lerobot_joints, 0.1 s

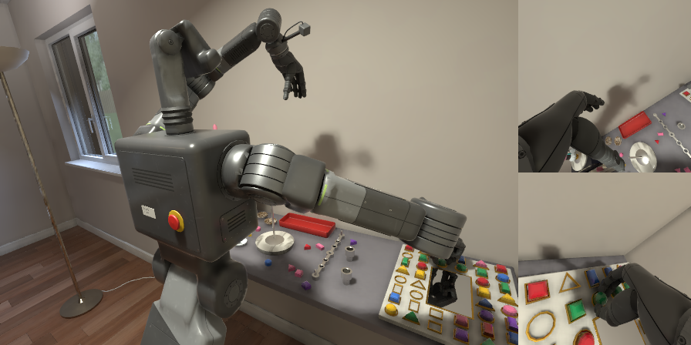R joints 50 54 -67 67 34 -57 76, 539 -511 33, 0 -1 -100, 67 -74 0, 20, tips 16 30 124, 24 65 125, 6 64 125, -10 43 56, -22 42 51. L joints 128 4 -77 76 88 -103 72, 420 -66 591, 0 0 -100, -100 0 0, 96, tips 15 12 123, 21 -106 124, 4 -106 125, -13 -107 122, -28 -104 102. Torso joints 377. Base. Camera -379 -496 608, 76 58 -29, 58 -81 -9
{"right_j1.pos": 49.7, "right_j2.pos": 54.1, "right_j3.pos": -66.7, "right_j4.pos": 67.3, "right_j5.pos": 34.4, "right_j6.pos": -57.0, "right_j7.pos": 76.0, "right_grip.pos": 20, "right_thumb_x.pos": 15.7, "right_thumb_y.pos": 29.8, "right_thumb_z.pos": 124.4, "right_index_x.pos": 23.6, "right_index_y.pos": 65.0, "right_index_z.pos": 125.0, "right_middle_x.pos": 6.2, "right_middle_y.pos": 63.7, "right_middle_z.pos": 124.8, "right_ring_x.pos": -10.3, "right_ring_y.pos": 42.6, "right_ring_z.pos": 56.0, "right_little_x.pos": -22.1, "right_little_y.pos": 41.9, "right_little_z.pos": 50.9, "left_j1.pos": 128.2, "left_j2.pos": 3.8, "left_j3.pos": -76.6, "left_j4.pos": 75.6, "left_j5.pos": 87.7, "left_j6.pos": -103.3, "left_j7.pos": 71.7, "left_grip.pos": 100, "left_thumb_x.pos": 15.1, "left_thumb_y.pos": 12.0, "left_thumb_z.pos": 123.1, "left_index_x.pos": 21.1, "left_index_y.pos": -105.7, "left_index_z.pos": 124.2, "left_middle_x.pos": 4.0, "left_middle_y.pos": -106.2, "left_middle_z.pos": 125.3, "left_ring_x.pos": -12.5, "left_ring_y.pos": -106.9, "left_ring_z.pos": 121.6, "left_little_x.pos": -28.1, "left_little_y.pos": -104.4, "left_little_z.pos": 102.2, "t1.pos": 377.4, "forward.pos": 0.0, "left.pos": 0.0, "turn_left.pos": 0.0}

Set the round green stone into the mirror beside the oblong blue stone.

{"right_j1.pos": 49.6, "right_j2.pos": 54.0, "right_j3.pos": -66.8, "right_j4.pos": 67.3, "right_j5.pos": 34.4, "right_j6.pos": -57.0, "right_j7.pos": 76.0, "right_grip.pos": 23, "right_thumb_x.pos": 15.8, "right_thumb_y.pos": 29.7, "right_thumb_z.pos": 124.3, "right_index_x.pos": 23.4, "right_index_y.pos": 66.4, "right_index_z.pos": 125.2, "right_middle_x.pos": 6.2, "right_middle_y.pos": 65.1, "right_middle_z.pos": 124.9, "right_ring_x.pos": -10.6, "right_ring_y.pos": 42.2, "right_ring_z.pos": 55.8, "right_little_x.pos": -21.7, "right_little_y.pos": 41.9, "right_little_z.pos": 50.7, "left_j1.pos": 128.2, "left_j2.pos": 3.8, "left_j3.pos": -76.6, "left_j4.pos": 75.6, "left_j5.pos": 87.7, "left_j6.pos": -103.3, "left_j7.pos": 71.7, "left_grip.pos": 100, "left_thumb_x.pos": 15.1, "left_thumb_y.pos": 12.0, "left_thumb_z.pos": 123.1, "left_index_x.pos": 21.1, "left_index_y.pos": -105.7, "left_index_z.pos": 124.2, "left_middle_x.pos": 4.0, "left_middle_y.pos": -106.2, "left_middle_z.pos": 125.3, "left_ring_x.pos": -12.5, "left_ring_y.pos": -106.9, "left_ring_z.pos": 121.6, "left_little_x.pos": -28.1, "left_little_y.pos": -104.4, "left_little_z.pos": 102.2, "t1.pos": 377.4, "forward.pos": 0.0, "left.pos": 0.0, "turn_left.pos": 0.0}
